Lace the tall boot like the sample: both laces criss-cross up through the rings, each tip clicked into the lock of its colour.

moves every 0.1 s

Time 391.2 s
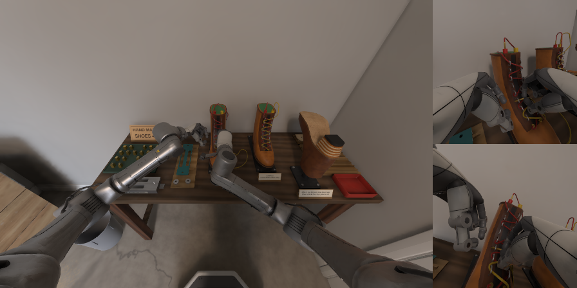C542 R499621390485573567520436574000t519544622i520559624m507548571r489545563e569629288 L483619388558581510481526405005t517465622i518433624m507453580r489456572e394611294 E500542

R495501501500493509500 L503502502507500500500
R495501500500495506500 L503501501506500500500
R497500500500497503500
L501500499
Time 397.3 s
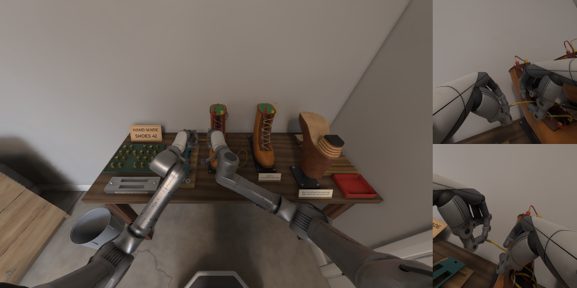C542 R485620389466566567499429570005t517535622i518567624m507547580r489543571e573627290 L471617386546562563501571429000t519456623i520443624m507451569r489453561e415640264 E500542

Rt501503500i501495499
Rt501504501i501494500
Rt501504500
Rt501505500i501495500
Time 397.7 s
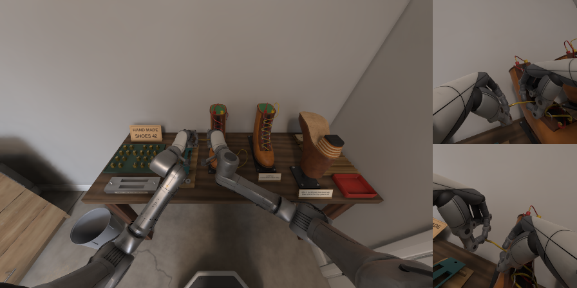C542 R485620389466566567499429570000t518539622i519561624m507547580r489543571e573627290 L471617386546562563501571429000t519456623i520443624m507451569r489453561e415640264 E500542

Rt501505500i500494500
Rt501505500
Rt501505500i500495499
Rt501506499i501494498
Rt501503499i501497498
Rt501505498i501495497
Rt501508497i502492496m500500497r500500497
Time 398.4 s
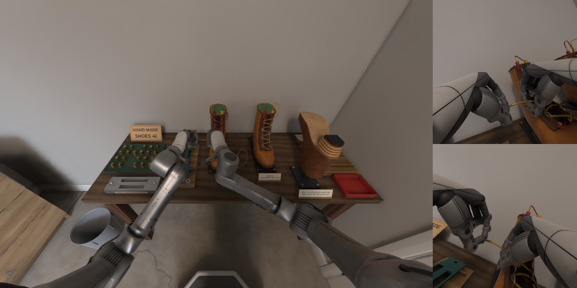C542 R485620389466566567499429570000t518543623i520558625m507547580r489543571e573627290 L471617386546562563501571429000t519456623i520443624m507451569r489453561e415640264 E500542

Rt501508497
Rt501508497m500500496r500500497
Rt501507497m500500497r500500497
R502499500t501507497m500500497r500500497
